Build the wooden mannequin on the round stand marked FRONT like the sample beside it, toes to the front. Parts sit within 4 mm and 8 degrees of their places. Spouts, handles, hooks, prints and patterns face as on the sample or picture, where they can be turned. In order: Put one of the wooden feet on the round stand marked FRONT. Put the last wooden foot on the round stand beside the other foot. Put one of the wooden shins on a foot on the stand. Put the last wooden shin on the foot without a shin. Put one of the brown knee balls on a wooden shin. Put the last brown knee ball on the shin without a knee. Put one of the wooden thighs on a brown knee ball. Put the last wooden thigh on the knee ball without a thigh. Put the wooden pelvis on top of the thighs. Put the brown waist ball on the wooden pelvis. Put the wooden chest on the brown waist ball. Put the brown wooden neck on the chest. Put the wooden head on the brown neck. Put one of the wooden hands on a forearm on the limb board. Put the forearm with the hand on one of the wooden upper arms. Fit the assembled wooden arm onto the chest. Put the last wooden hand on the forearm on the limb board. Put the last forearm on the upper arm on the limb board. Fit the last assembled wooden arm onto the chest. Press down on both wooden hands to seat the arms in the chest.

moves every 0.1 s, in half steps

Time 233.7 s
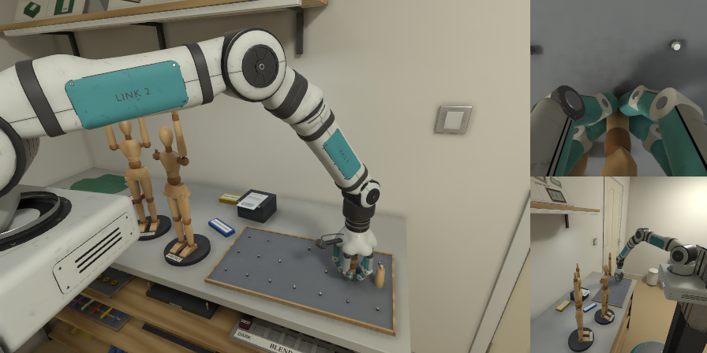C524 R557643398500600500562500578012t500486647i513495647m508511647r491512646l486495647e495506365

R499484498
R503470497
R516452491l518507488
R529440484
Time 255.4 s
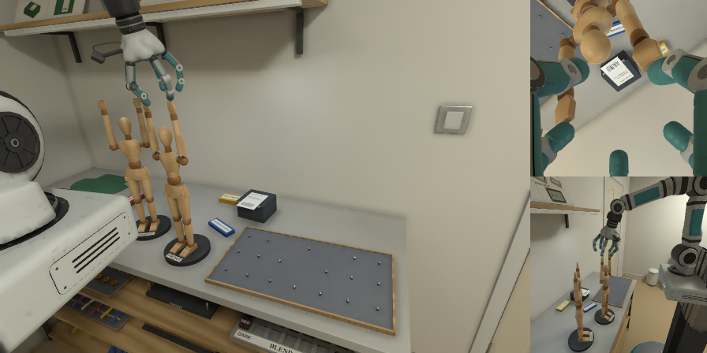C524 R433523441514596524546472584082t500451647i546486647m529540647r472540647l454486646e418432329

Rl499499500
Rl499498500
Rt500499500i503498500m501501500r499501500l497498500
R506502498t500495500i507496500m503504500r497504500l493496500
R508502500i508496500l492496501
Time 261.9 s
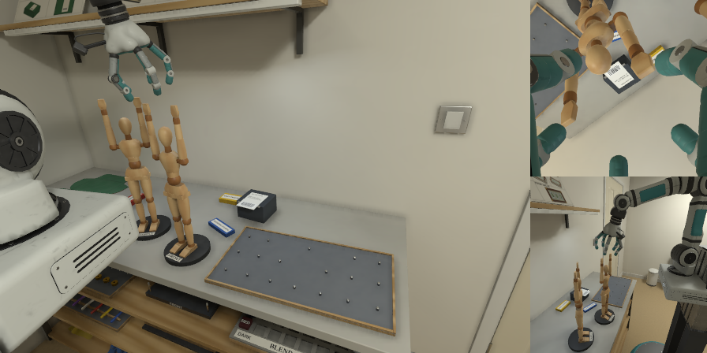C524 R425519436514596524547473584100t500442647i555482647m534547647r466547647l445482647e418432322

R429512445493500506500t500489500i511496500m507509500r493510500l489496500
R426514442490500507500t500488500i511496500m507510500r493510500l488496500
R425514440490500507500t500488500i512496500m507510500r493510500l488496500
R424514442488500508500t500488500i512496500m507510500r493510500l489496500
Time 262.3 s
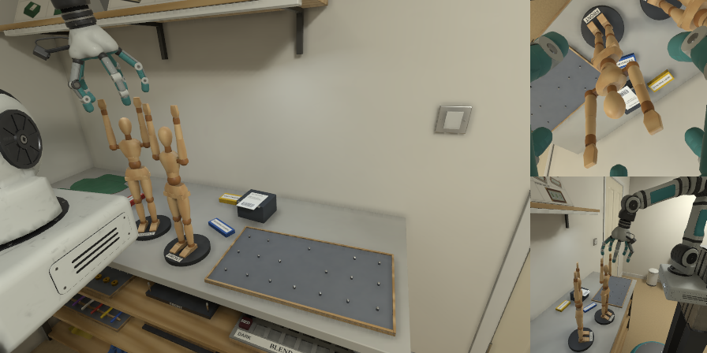C524 R411521425511598519548478585124t500429647i566478647m541557647r459557647l433478647e419432316

R424514442488500508500t500489500i511497500m507509500r493509500l490496500
R424514442488500508500
R426514444490500507500l496499499
R436512449491500507500
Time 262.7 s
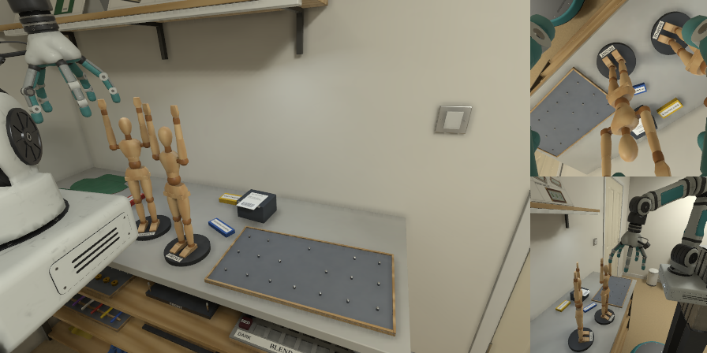C524 R394525413506599511549487586150t500417647i579475647m549567647r451567647l422474647e422433313

R447510459
R463506471497500503500t500501500
R478504481
R491502490
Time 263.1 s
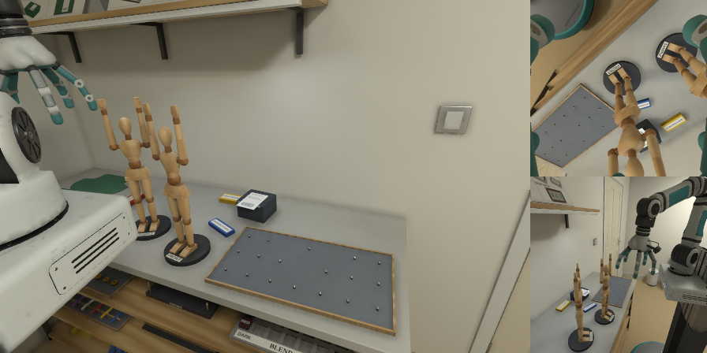C524 R383527404504600508549491587151t500417647i579475647m549567647r451567647l421474646e424433313

hold
hold
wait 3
R504498501
hold
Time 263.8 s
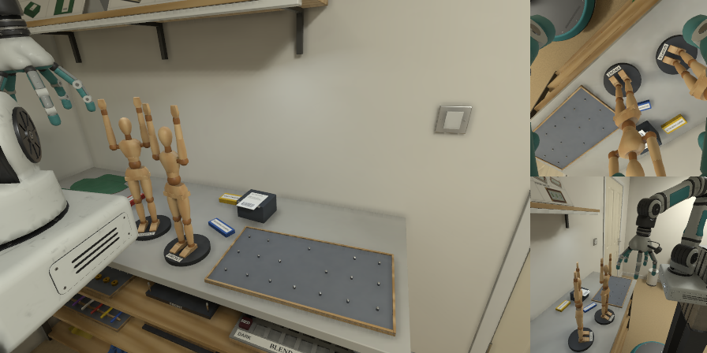C524 R383527404504600507549492587150t500417647i579475647m549567647r451567647l421474646e424433313

R502500501
hold
hold
hold
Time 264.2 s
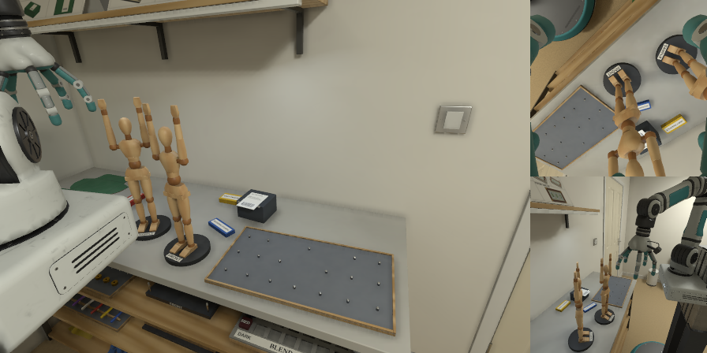C524 R383527404504600507549492587150t500417647i579475647m549567647r451567647l421474646e423433313

hold
hold
hold
hold
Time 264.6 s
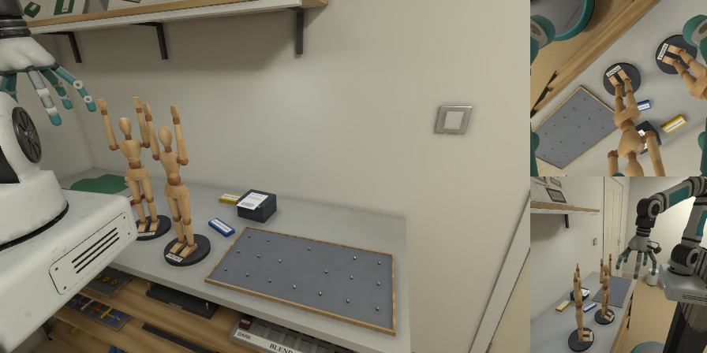C524 R383527404504600507549492587150t500417647i579475647m549567647r451567647l421474646e423433313

hold
hold
hold
hold
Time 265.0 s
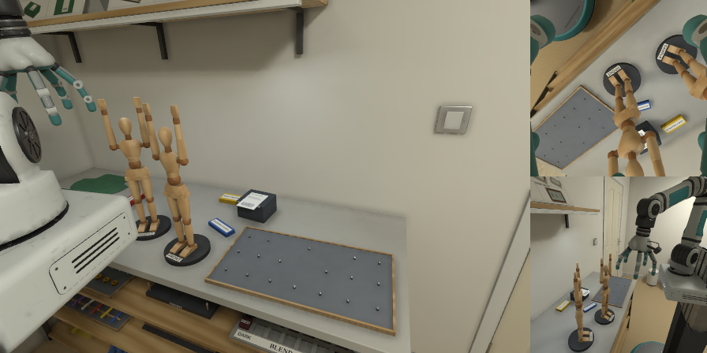C524 R383527404504600507549492587150t500417647i579475647m549567647r451567647l421474646e423433313

done
